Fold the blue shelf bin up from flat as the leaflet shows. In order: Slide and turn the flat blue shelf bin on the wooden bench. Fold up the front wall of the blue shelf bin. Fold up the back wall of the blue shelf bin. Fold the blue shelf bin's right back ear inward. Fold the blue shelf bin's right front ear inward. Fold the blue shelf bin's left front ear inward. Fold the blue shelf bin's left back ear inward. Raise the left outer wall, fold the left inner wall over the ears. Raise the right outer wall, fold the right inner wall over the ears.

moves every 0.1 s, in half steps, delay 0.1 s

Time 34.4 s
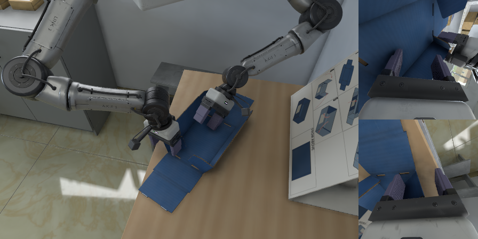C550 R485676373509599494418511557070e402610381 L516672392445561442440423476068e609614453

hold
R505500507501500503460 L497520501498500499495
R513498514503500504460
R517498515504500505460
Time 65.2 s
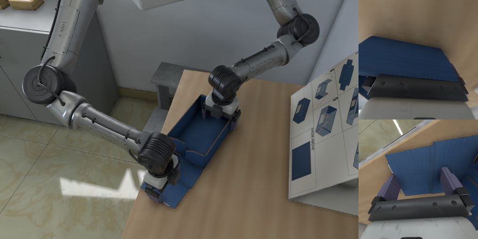C550 R485680342508600503550494587094e410616380 L530679401500600501585500448094e595626451

R511488505517520475500
R509484505527514478500
R506482505530504477500
R504480506530500477500
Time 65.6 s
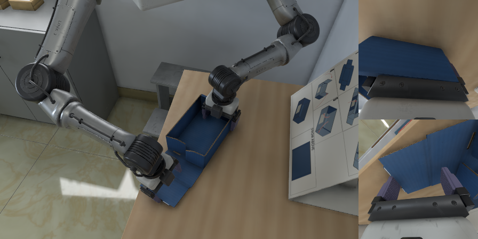C550 R486677342526596513556474579094e408616381 L530679401500600501585500448094e595626451

R504478506529500479500
R506472510522494484500
R508464515512490490500
R511448522507492495500
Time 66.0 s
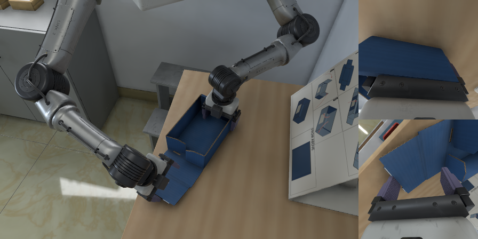C550 R486672342536589528551456574094e408616381 L530679401500600501585500448094e595626450

R516432526
R521426533501498503500
R527426543496498507500e493474487
R534434556492496512500e501476485
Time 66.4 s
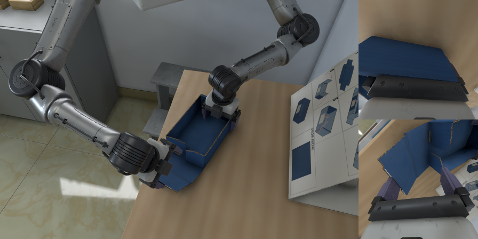C550 R489659347536588532548453575094e406612380 L530679401500600501585500448094e595626450

R534446560488492514500e513482484
R521466551488480510500e511488488
R503482538489468503500
R490490533488454501500
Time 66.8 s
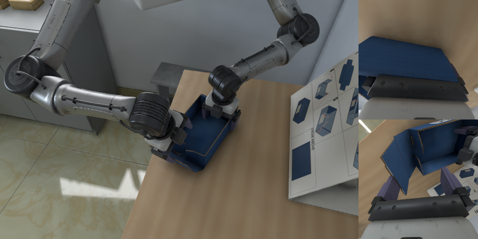C550 R495647359525593526543465583094e407607376 L530679401500600501585500448094e594626450

R486490536487446500500
R487494534487444500500
R488498532486444502500
R487500529486444502500
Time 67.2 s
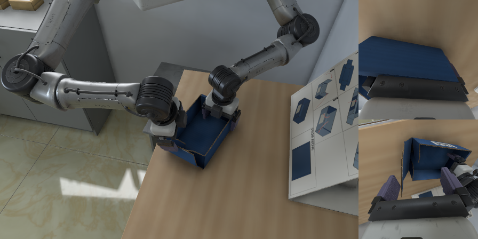C550 R493645365516596525512473596094e407606376 L530679401500600501585500448094e595626450

R485502524485444499500
R485504520485444499500
R486504518486444502500
R486506515486444502500
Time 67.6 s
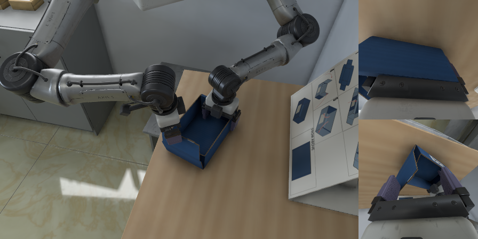C550 R490645369507598518471485594094e406605375 L530679401500600501585500448094e595626450

R484508510484446501500
R485508503485446499500
R487508500487446500500
R487508498488450501500
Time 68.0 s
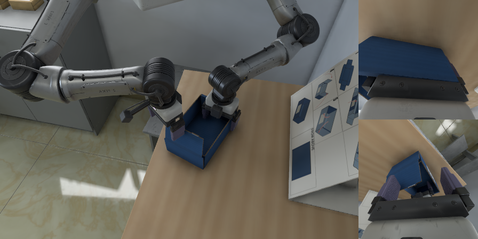C550 R487646371501600506431496572094e405603375 L530679401500600501585500448094e595626450

R490506497488460501500
R494504499493478501500
hold
R499502502500498500500
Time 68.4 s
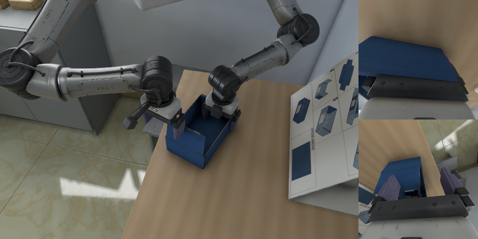C550 R485647370500600500416500554094e404602375 L530679401500600501585500447094e595626450

hold
R499500502
R499500502
hold
R508508515
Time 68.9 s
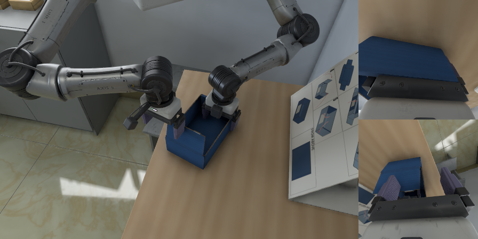C550 R485647370500600500415500553094e404602375 L530679401500600501585500447094e594626450

R524522541
R533536558
R533546558
R529552549
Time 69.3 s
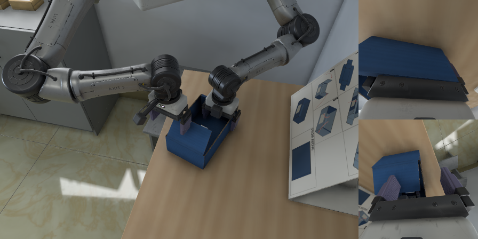C550 R491652378500600500415500553094e408606375 L530679401500600501585500447094e595626450

R524556541
R518556532
R510556523
R503552513
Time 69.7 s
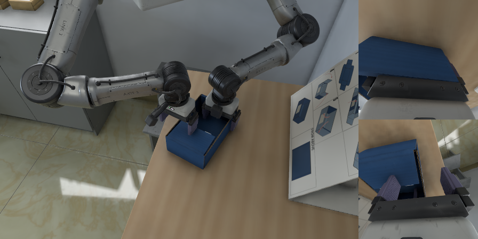C550 R496666386500600499415500553094e414615378 L530679401500600501585500447094e594626450

R496546500
R488542492499500502500
R484534483495500506500
R482524477492500507500
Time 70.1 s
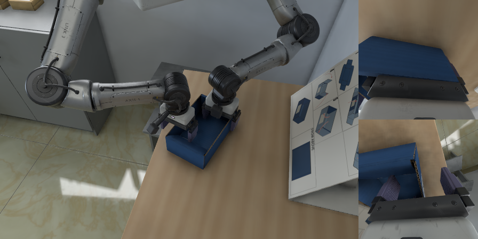C550 R494673385500600498415501553094e414617380 L530679401500600501585500447094e594626450

R482516477492500507500 L503522508
R482508477493500505500
R482504477
R477502470 L503522508
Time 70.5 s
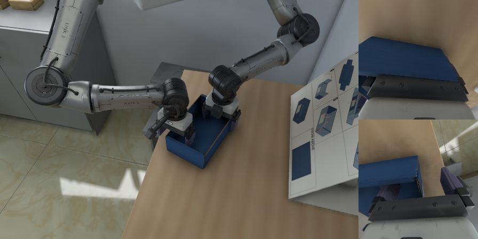C550 R492676381497600493414501551094e413617380 L530679401500600501585500447094e594626450

R471504460
R467506456497510505500
R468506461
R474512471
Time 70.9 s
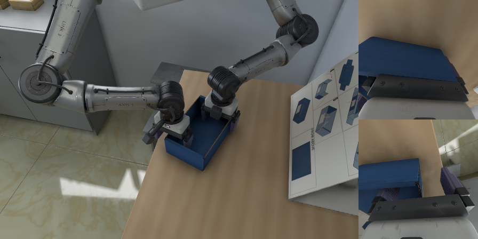C550 R490675377499600494412502548094e410615380 L529679400501600501586500449094e593626449

R484520483500512504500
R489524490
R490528493504512502500
R492530494505512503500
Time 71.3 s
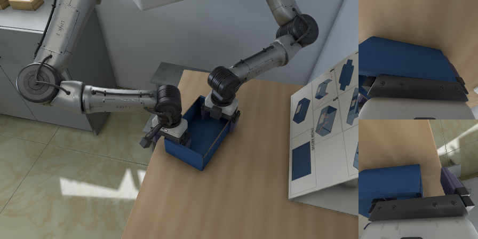C550 R489678376500600495413502550094e409616381 L529679400500600501586500449094e594626450

R491526495
R492528498503508504500
R493528501
R495526504505508503500
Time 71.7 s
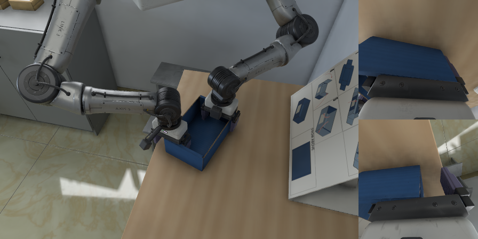C550 R489679376501600496414503550094e409616381 L529679400500600501586500449094e594626450

R499526511508508502500
R503526513508506502500
hold
R501526512
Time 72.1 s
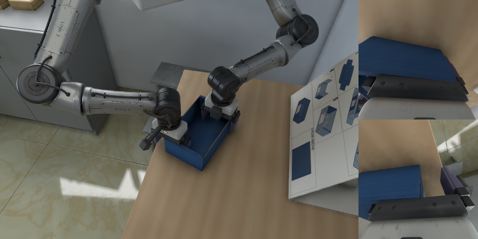C550 R489679376501600497414502552094e409616381 L529679400500600501586500449094e594626450

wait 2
R503502515e505496494 L502500505
R506474519 L496476494
R507436513504504500500 L491438486e502470474
R503408499 L491408482495504502500e510458471
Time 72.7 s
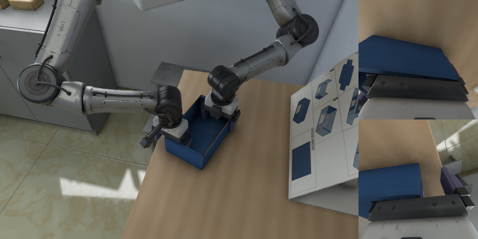C550 R490677379500600499415501552094e410615380 L529677400501600501586500448094e594626449

R497406496501500489500 L496404491487502503500
R493418501502500479500 L503418508480500503500
R486444506503500468500 L502442519468500506500
R483464502500500460500 L502464517458500508500
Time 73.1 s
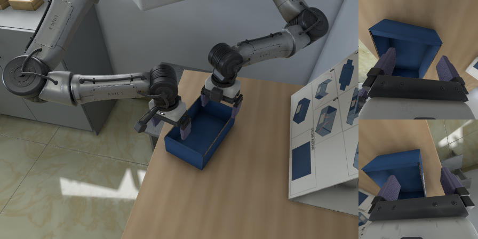C550 R489656379511599500416509553094e400605379 L528656399498599489585496447094e600618447

R482474500501500455500 L502476517455500508500
R482474500501500454500 L503478520455500508500
R480474499501500454500 L503474520453500508500
R480472499501500455500 L502472517452500509500
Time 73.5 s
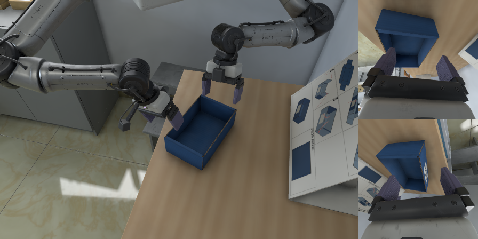C550 R486651379539592501422532554094e387600385 L529650402493592461585485450094e606620454

R481472502501500455500 L502472517454502510500
R481472502502500456500 L503472520455502508500
R482476500501500462500 L502476517462500508500
R486480497499500470500 L503482513470500505500
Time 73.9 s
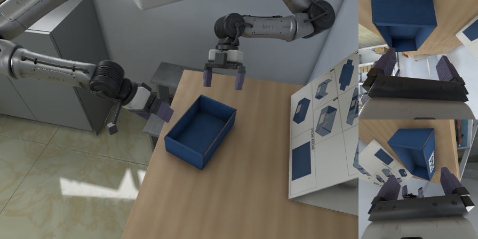C550 R481644379569572502439557554094e372587396 L530643407487570429587473458094e612624468

R493490496500500482500 L502490505483500502500
hold
hold
hold
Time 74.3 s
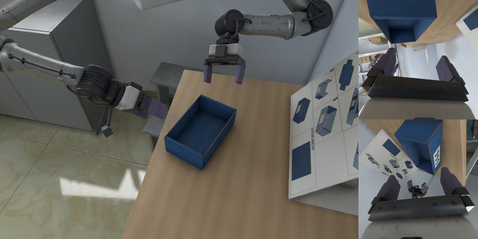C550 R480642378577564502445564554094e370585397 L530641408486562422587471461094e612625471

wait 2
L500502500
R503500499
L500502500
hold
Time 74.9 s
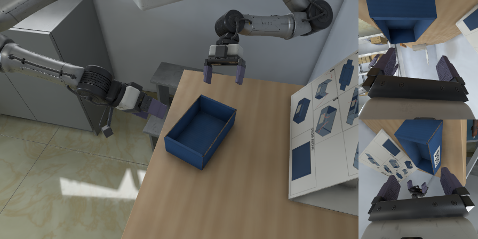C550 R480642378577564502445564554094e370585397 L530641408486562423587470461094e612625471

hold
hold
hold
hold
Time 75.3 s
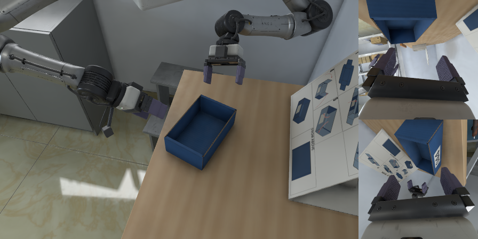C550 R480642378577564502445564554094e370585397 L530641408486562423587470461094e612625471

hold
hold
hold
hold
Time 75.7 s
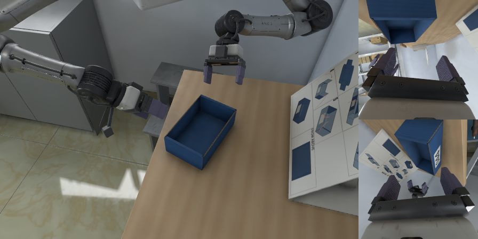C550 R480642378577564502445564554094e370585397 L530641408486562423587470461094e612625471

done
